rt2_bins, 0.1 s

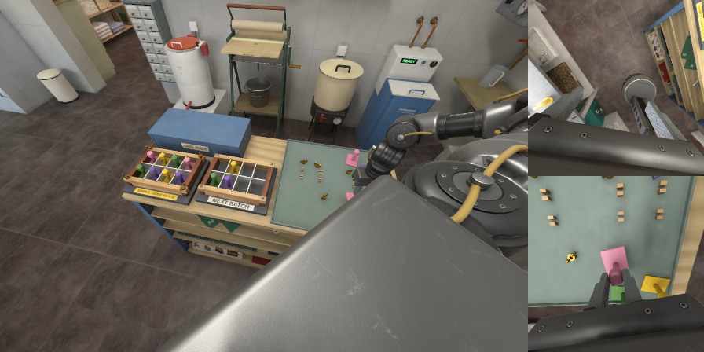R 223 -580 970, 0 0 -100, -62 -79 0, 24. L 414 480 1359, 0 0 -100, 0 -100 0, 110. Base. Head -36 53. Camera 110 -45 1607, 49 -36 -80, -59 -81 0

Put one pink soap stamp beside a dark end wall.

0 141 137 133 128 128 126 214 128 128 128 128 128 128 0 128 128 128 128 128
